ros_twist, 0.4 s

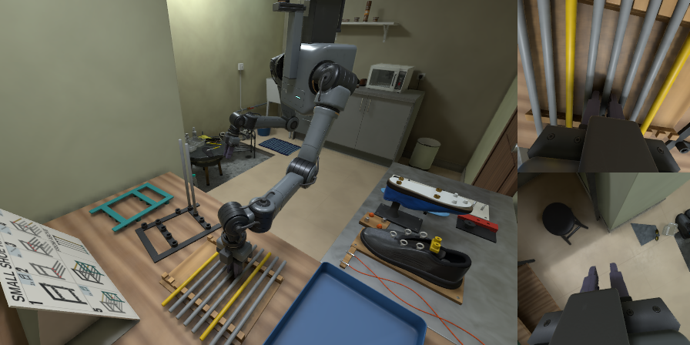R 352 -207 45, 29 0 -96, 21 -98 6, 24. L 486 524 19, 0 0 -100, 61 -80 0, 18. Base. Camera 585 985 644, -29 -81 -51, -95 32 3

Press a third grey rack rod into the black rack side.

right_twist: {linear: {x: 0.000, y: 0.000, z: 0.000}, angular: {x: 0.00, y: 0.00, z: 0.00}}
right_gripper: {position: 0.024}
left_twist: {linear: {x: -0.001, y: 0.000, z: -0.002}, angular: {x: 0.00, y: 0.00, z: 0.00}}
left_gripper: {position: 0.000}
cmd_vel: {linear: {x: 0.000, y: 0.000}, angular: {z: 0.000}}
